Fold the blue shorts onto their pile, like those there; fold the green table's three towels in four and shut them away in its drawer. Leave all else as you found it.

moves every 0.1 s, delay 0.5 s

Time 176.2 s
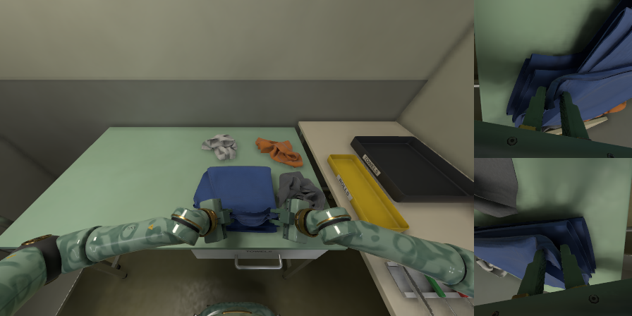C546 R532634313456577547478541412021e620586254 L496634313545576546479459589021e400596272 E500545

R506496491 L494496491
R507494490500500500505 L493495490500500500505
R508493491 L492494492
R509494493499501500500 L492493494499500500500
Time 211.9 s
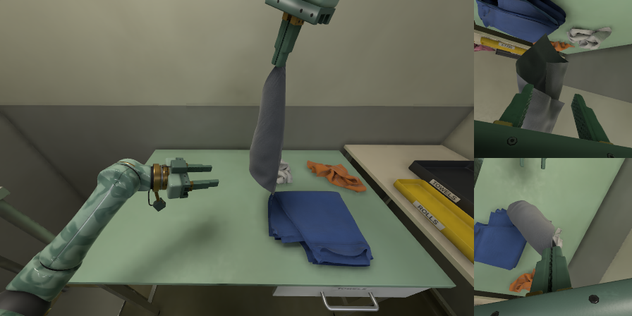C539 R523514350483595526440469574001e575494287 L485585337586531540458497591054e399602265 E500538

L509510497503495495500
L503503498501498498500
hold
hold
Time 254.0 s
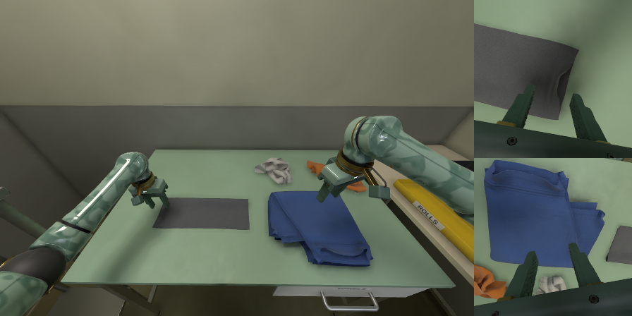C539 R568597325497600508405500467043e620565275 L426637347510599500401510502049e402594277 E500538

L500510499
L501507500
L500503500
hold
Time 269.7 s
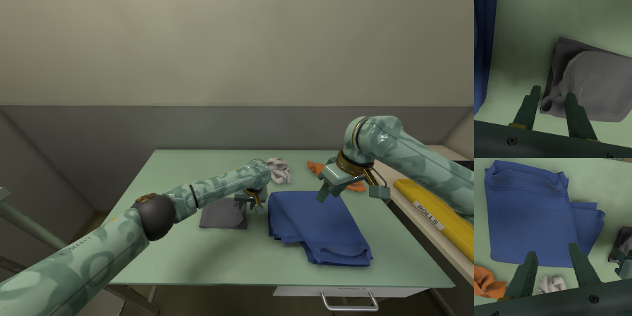C539 R568597325497600508405500467043e620565275 L510637345490599512401489501034e455578299 E500538

L466487498496500498500
L459488498496500498500
L455489498497500498505
L450490498497500498500
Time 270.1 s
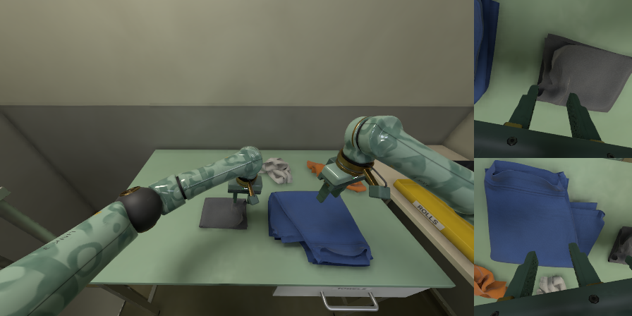C539 R568597325497600508405500467043e620565275 L505626345494599508400494501045e445574302 E500538

L449492498496500498500
L466495499
L488498499
hold
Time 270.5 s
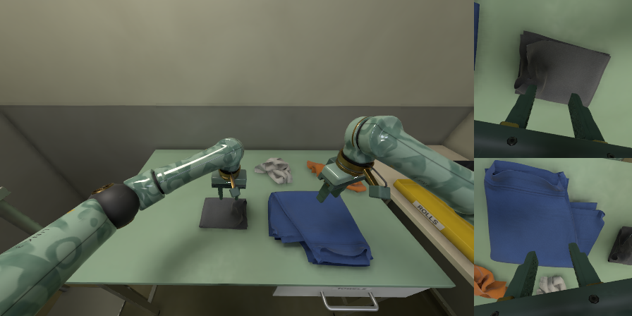C539 R568597325497600508405500467043e620565275 L492621345497600504400497502045e433573302 E500538

hold
L498512501500500499500e502512496
L497523502500500498500
L497528502500500498500
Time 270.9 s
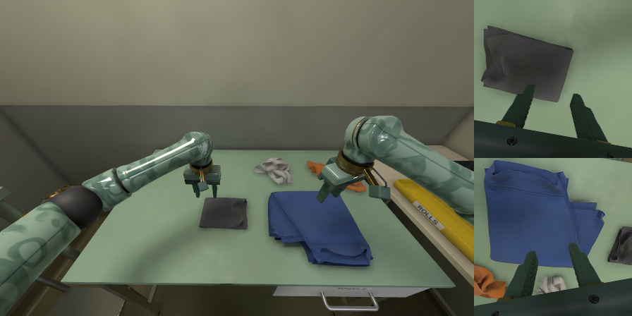C539 R568597325497600508405500467043e620565275 L473618345500600500400500502050e417572300 E500538

L498526502500500497500
L498524501
L498522501500500498500
L498521501501500497500
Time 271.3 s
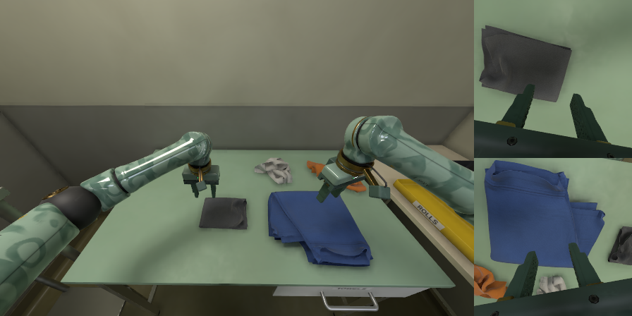C539 R568597325497600508405500467043e620565275 L473620345500600500400500502050e417573299 E500538

L498520501501500497500
L498518501500500498500
L499516500500500498500
L499515500500500498500
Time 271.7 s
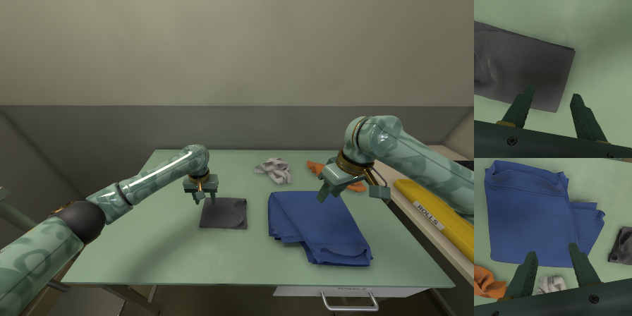C539 R568597325497600508405500467043e620565275 L472632346504600499400504502050e417582295 E500538

L499514500500500498500
L500512500
L500510499501500499500
L500508499
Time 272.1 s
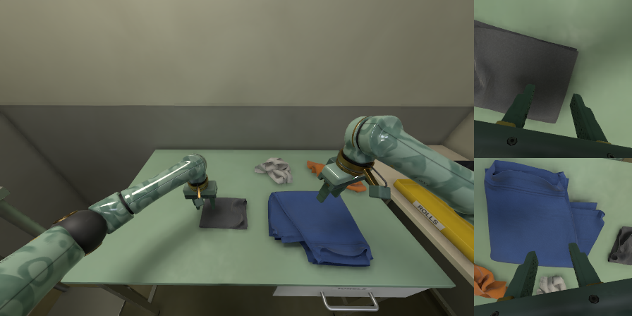C539 R568597325497600508405500467043e620565275 L471641346508600499400508502050e418586293 E500538

L500507500
L500504500
hold
hold
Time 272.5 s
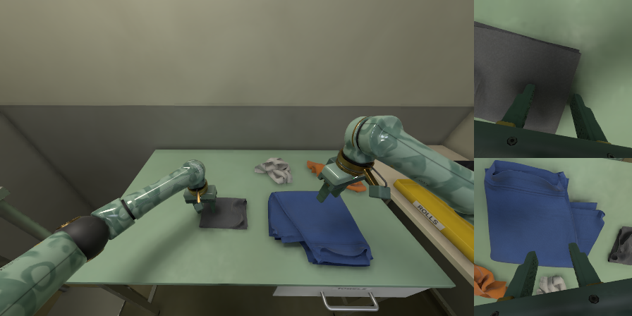C539 R568597325497600508405500467043e620565275 L471646347510600499401510502050e418588292 E500538

L500503500500500499497
hold
L501503500500500499497
hold
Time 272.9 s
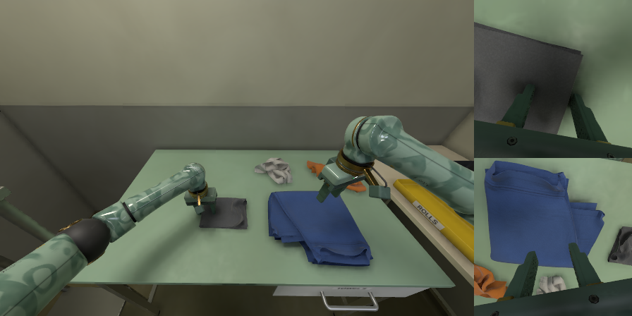C539 R568597326497600509405500467043e620565275 L471648347510599500401510502050e419589291 E500538

L501503500500500499497
hold
L501503500500500499497
hold
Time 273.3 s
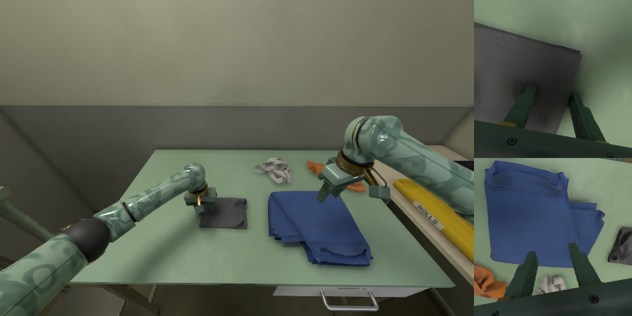C539 R568597325497600508405500467043e620565275 L471648347510599500401510502047e419589291 E500538

L502503499500500499497
hold
L502503499500500499497
hold
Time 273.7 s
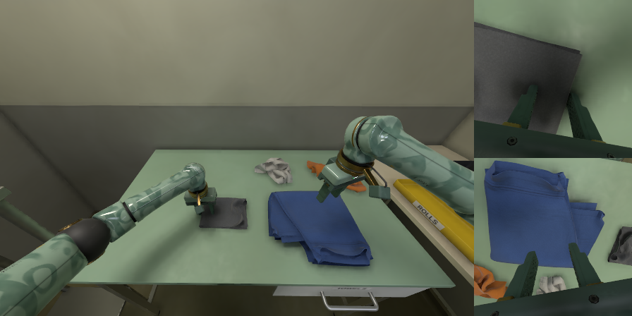C539 R568597325497600508405500467043e620565275 L470648347510600500400510502039e419589291 E500538

L502503499500500499497
hold
L501503499499500499497
hold
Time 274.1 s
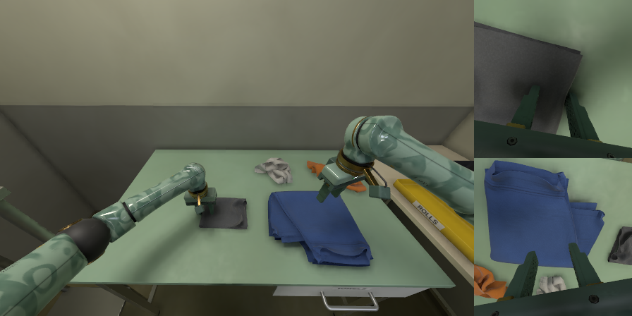C539 R568597325497600508405500467043e620565275 L470648347509600500400509502037e419589291 E500538

L501503500500500499497
hold
L501503499500500499497
hold
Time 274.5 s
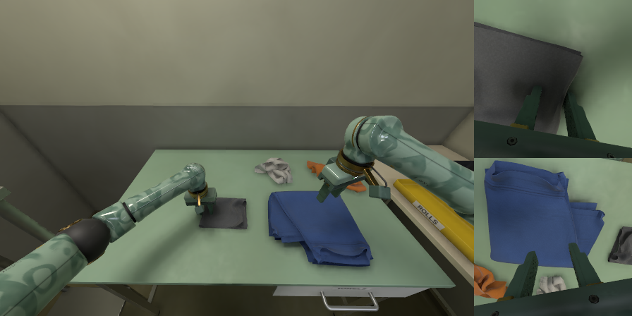C539 R568597325497600508405500467043e620565275 L470648347510600500400510502029e419589291 E500538

L501503499500500500497
hold
L501503499500500500497
hold
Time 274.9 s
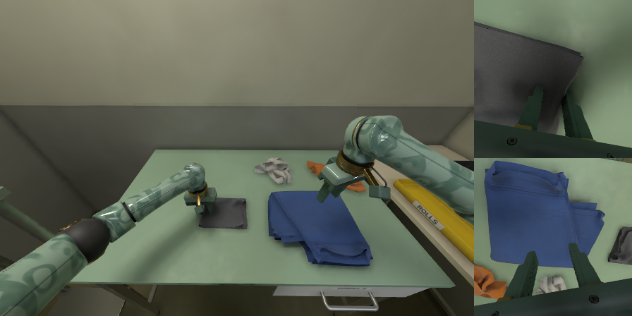C539 R568597325497600508405500467043e620565275 L470648347510599500401510501025e418589291 E500538

L500504499499500500497
hold
L499504499500500500497
hold
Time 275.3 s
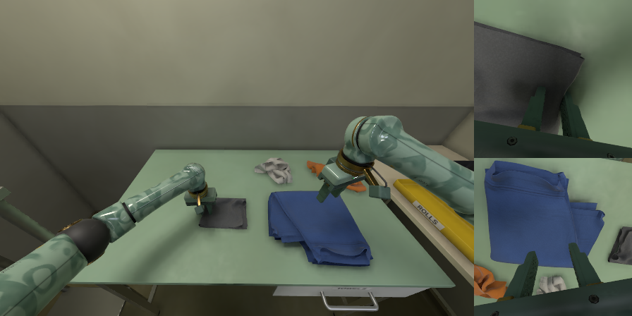C539 R568597325497600508405500467043e620565275 L471648347510599500401510502022e418589291 E500538

L498504499500500501497
hold
L498504499499500501497
hold
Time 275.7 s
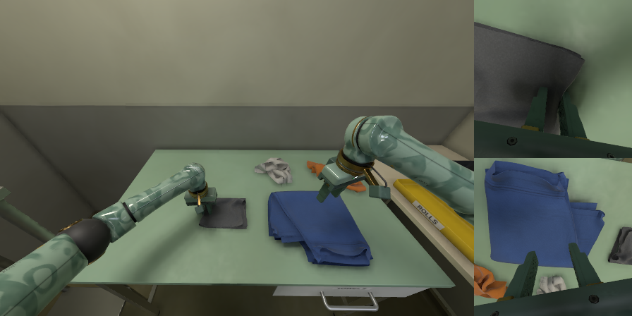C539 R568597325497600508405500467043e620565275 L471648347511599500401511502015e418589291 E500538

L498505499499500501497
hold
hold
hold
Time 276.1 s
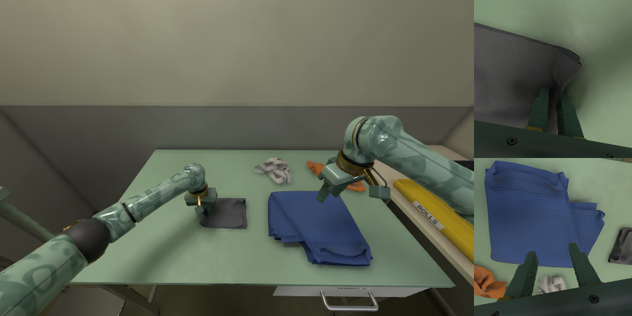C539 R568597325497600508405500467043e620565275 L471648347511599500401511502012e418589291 E500538

hold
hold
L500498499500499503500
L502491499500499505500
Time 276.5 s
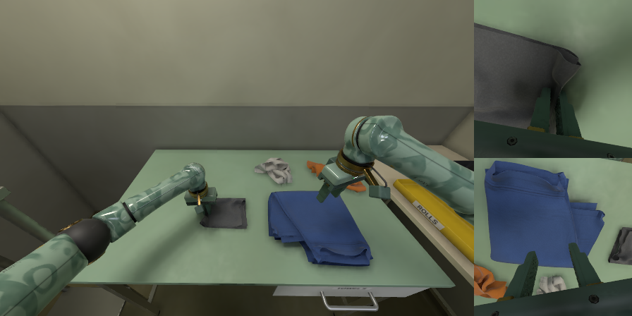C539 R568597325497600508405500467043e620565275 L471648347511599500401511502009e419589291 E500538

L504485500500500506497
L505481500500500506500
L505481499500500505500
L504482499500500505500
L502489499
hold
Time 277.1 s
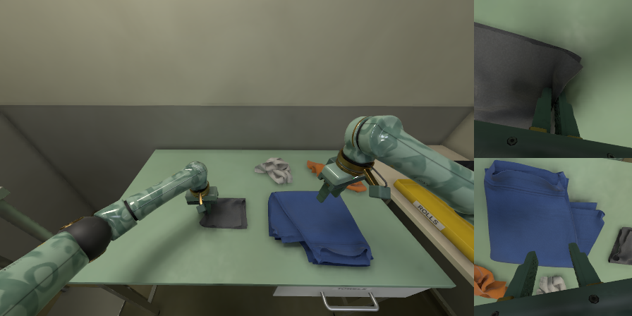C539 R568597325497600508405500467043e620565275 L472646346507600500400507501006e419588292 E500538

hold
hold
L506493500
L511486500
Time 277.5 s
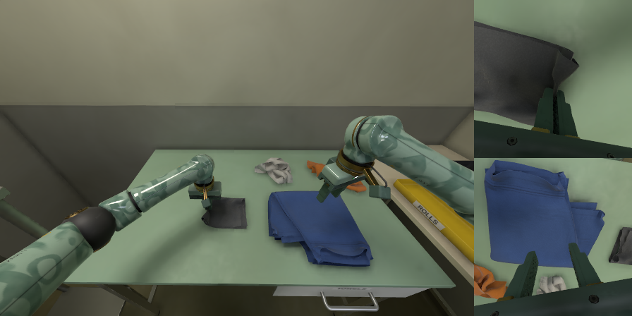C539 R568597325497600508405500467043e620565275 L474638346500600500400500501003e421584295 E500538

L513482500
L512483500
L512484500
L512484499
L512484499
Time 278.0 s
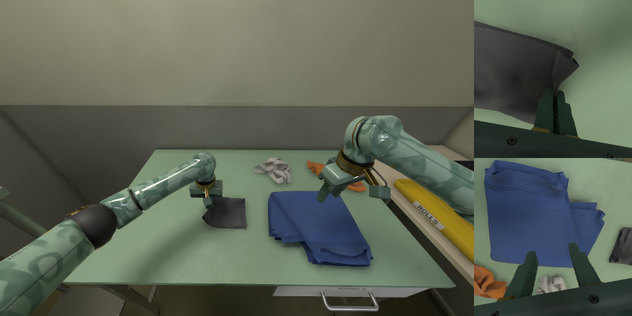C539 R568597325497600508405500467043e620565275 L475636346499600500400499501003e422583296 E500538

L511484500
L507490500
L503496500
hold
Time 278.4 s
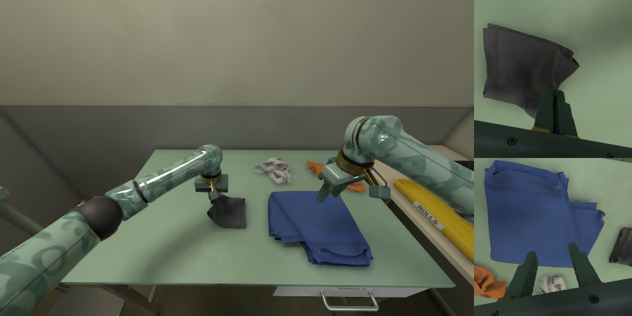C539 R568597325497600508405500467043e620565275 L481629346499600500400499502003e425579299 E500538

hold
hold
hold
L512486499
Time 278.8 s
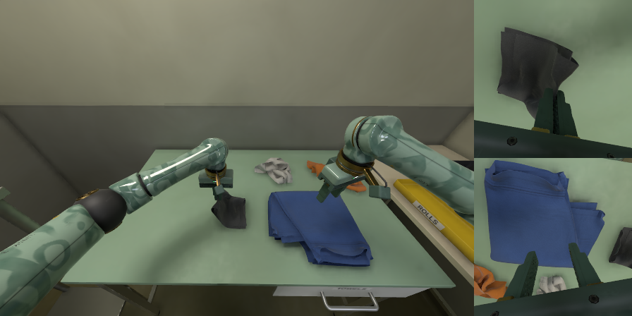C539 R568597325497600508405500467043e620565275 L484624346499600500400499502003e428576301 E500538

L524473499
L527468499
L522470498
L515470498e513483506
L508472498
L502473497
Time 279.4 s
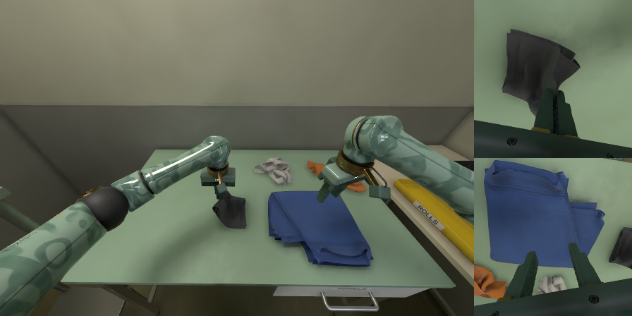C539 R568597325497600508405500467043e620565275 L488621346500600500400500502003e430575301 E500538

L496474496
L490474496
L485473495
L482475493
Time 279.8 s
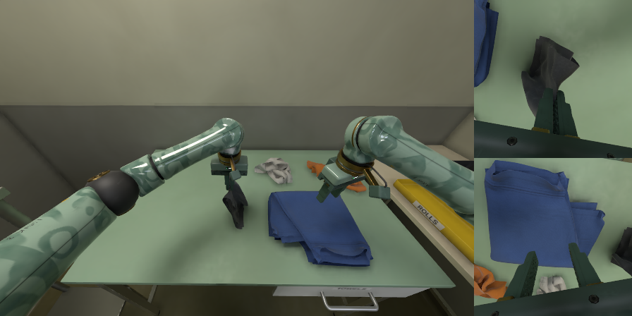C539 R568597325497600508405500467043e620565275 L496608345499600500400499502003e437566305 E500538

L480478492
L479481492
L478485493e479492497
L477489493e479495496
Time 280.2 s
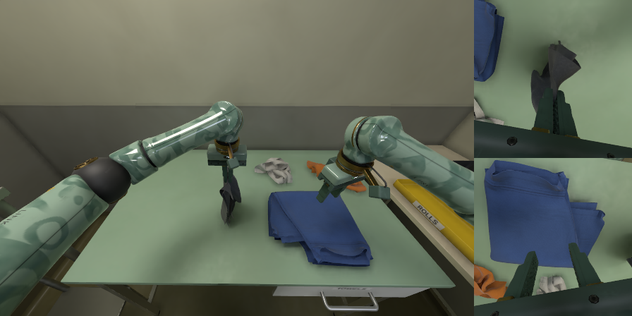C539 R568597325497600508405500467043e620565275 L493595344499600500400499502003e432557307 E500538

L477491494e479495495
L475492494e478494494
L473493494e476495492
L471494493e475496491
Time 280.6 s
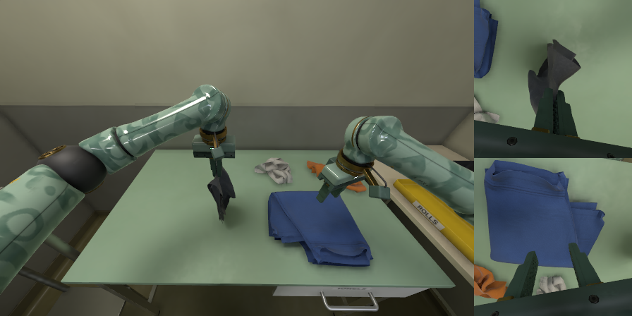C539 R568597325497600508405500467043e620565275 L485588341499600500400499502003e425552306 E500538

L470494494e475497490
L468495494e474498488
L466496494e473498486
L465498493e474500485
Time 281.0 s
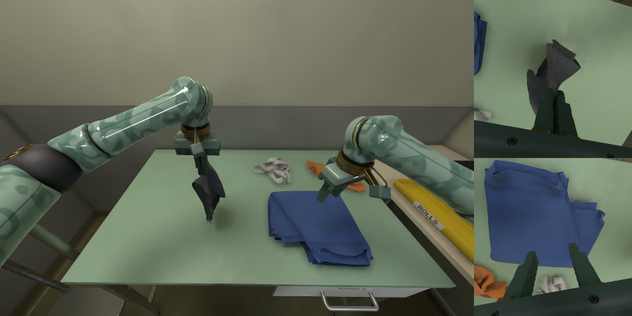C539 R568597325497600508405500467043e620565275 L475584339499600500400499502003e416550304 E500538

L466498494e476501485
L478499496
hold
hold
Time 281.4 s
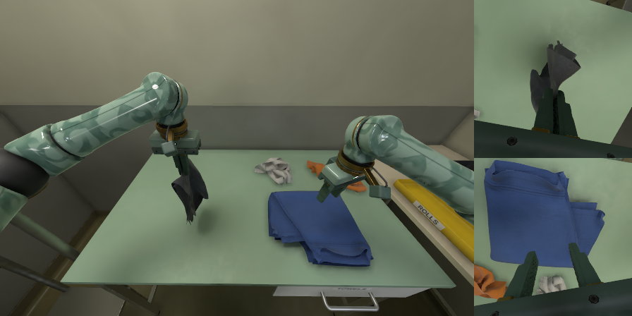C539 R568597325497600508405500467043e620565275 L460582336500600500400500502003e401548298 E500538

L501499500
hold
B500500499
B500500494
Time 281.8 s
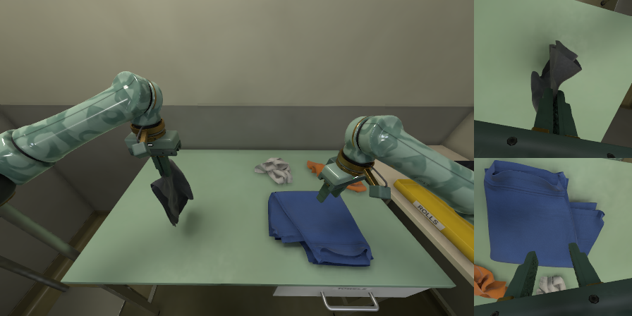C539 R568597325497600508405500467043e620565275 L450582335500600500400500502003e395549294 E500538

B500501486
B500502476
B500503467
B499504459
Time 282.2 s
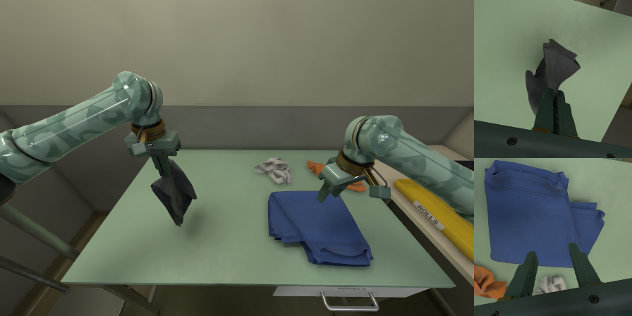C539 R568597325497600508405500467043e620565275 L450582335499600500400499502003e395549294 E500538

B499505452
B499506445
B500506438
B500507433
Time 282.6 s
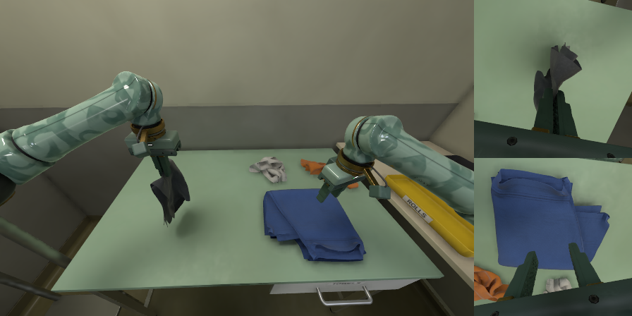C539 R568597325497600508405500467043e620565275 L450582335499600500400499502003e395549294 E500538

B499507427
B499508423
B499508421
B500508416
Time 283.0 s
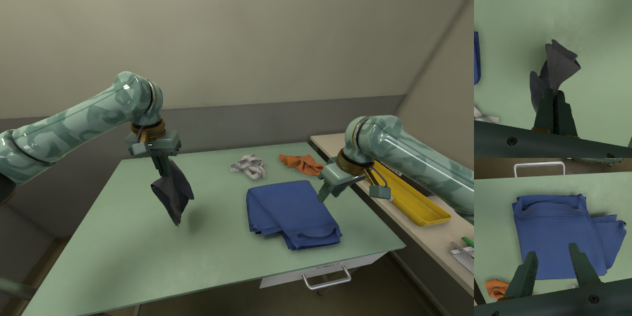C539 R568597325497600508405500467043e619565277 L450582335499600500400499502003e393549292 E500538

B500508415
B500508416
B499508417
B499508420
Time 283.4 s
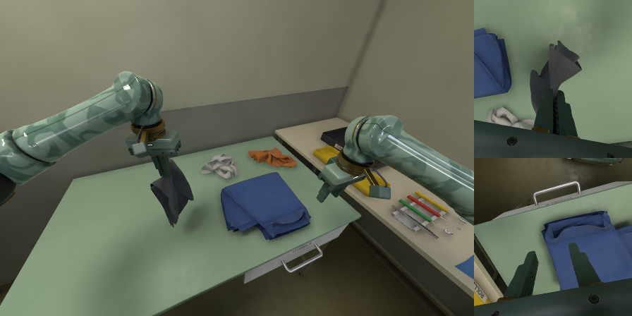C539 R568597325497600508405500467043e620565275 L450582335499600500400499502003e395549294 E500538

B499508422
B499507426
B500507430
B500506436
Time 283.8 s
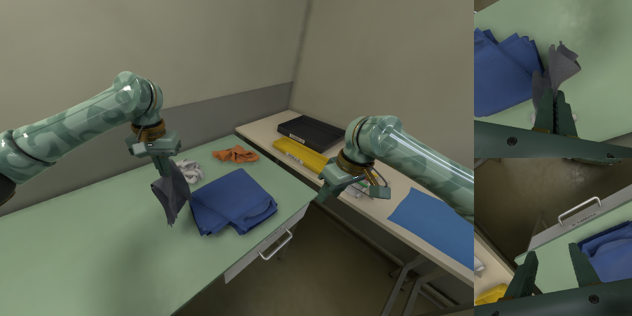C539 R568597325497600508405500467043e618565278 L450582335499600500400499502003e393549291 E500538

B499506443
B499505449
B500504456
B500503465
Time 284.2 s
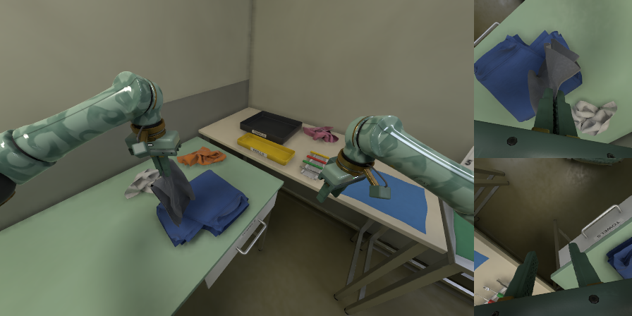C539 R568597325497600508405500467043e619565278 L450582335499600500400499502003e393549291 E500538

B500503474
B500502482
B500501491
hold
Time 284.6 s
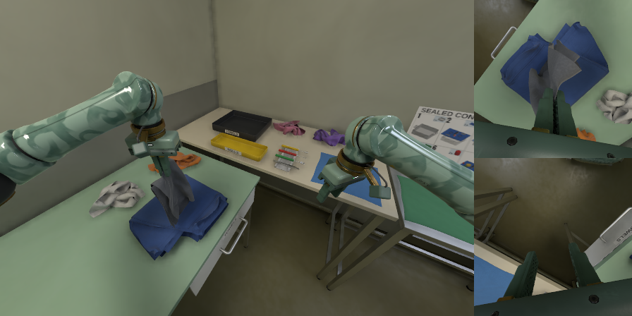C539 R568597325497600508405500467043e619565277 L450582335499600500400499502003e394549292 E500538

hold
hold
E499501
E490512
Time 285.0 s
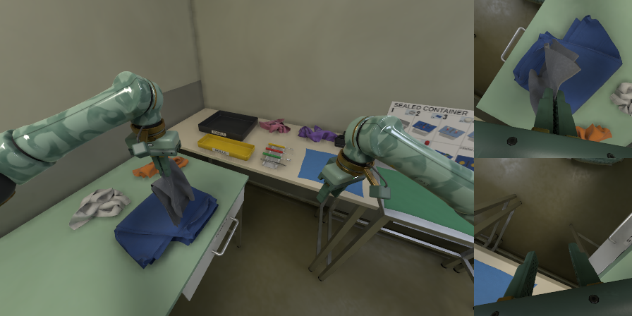C539 R568597325497600508405500467043e620565275 L450582335499600500400499502003e395549294 E500538

E473532
E460549
E460548
hold
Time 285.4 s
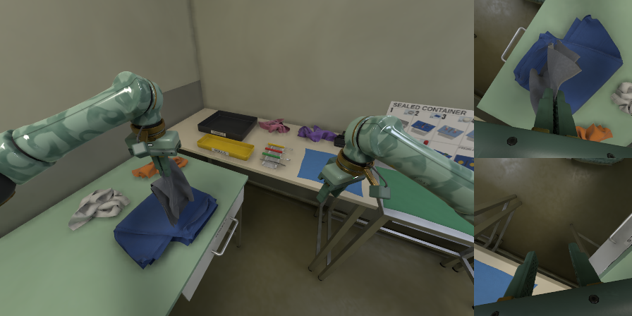C539 R568597325497600508405500467043e620565275 L450582335499600500400499502003e395549294 E500538

hold
hold
hold
hold
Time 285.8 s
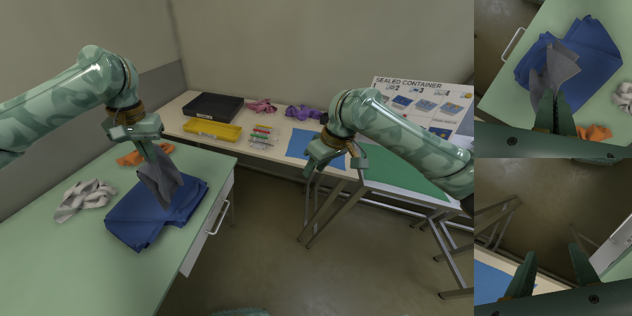C548 R555594335496600508411500455043e613562291 L437579329499600500401499489003e387546281 E493547

hold
hold
hold
hold
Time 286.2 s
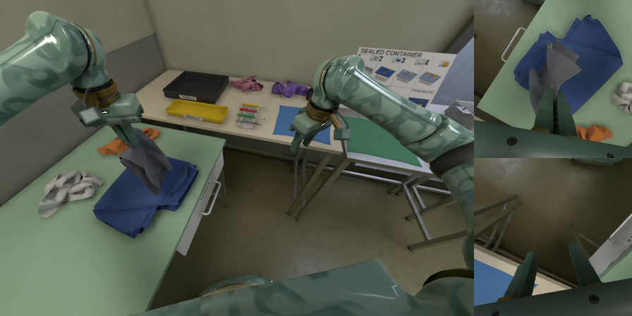C551 R550593338496600508413500451043e610561297 L433578326499600500401499484003e385545276 E490550

R482512493499505506500
R464524487498510511500
R457529484497512513500
R459528485497512514500e486533494
R461528485497512514500e486535490
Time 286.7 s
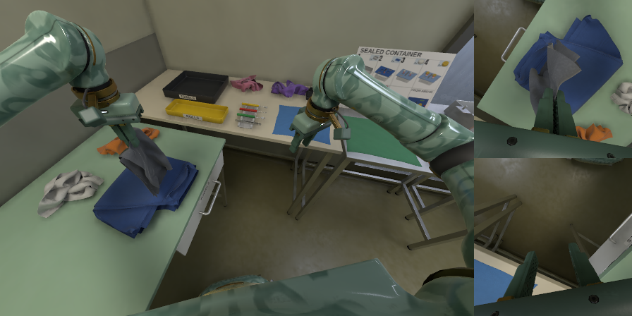C551 R550593338495600508413500451043e610561297 L433578326499600500401499484003e385545276 E490550

R462527486497512514500e486534488
R463526487497512514500e487533486
R464527488497512514500e487533482
R466526490497512514500e487533479
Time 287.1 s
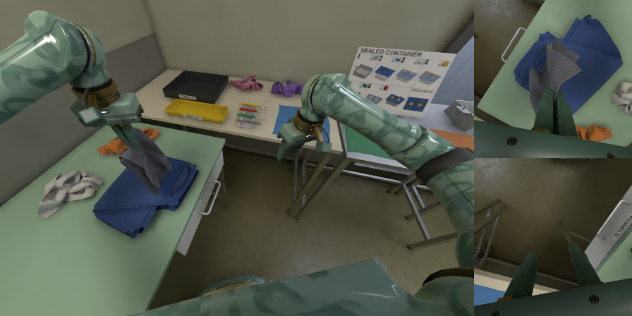C551 R536602333482598506408485464043e606572296 L433578326499600500401499484003e385545276 E490550

R468526491497512514500e486532476
R471526493497512513500
R472526494497512513500
R474526496497513514500
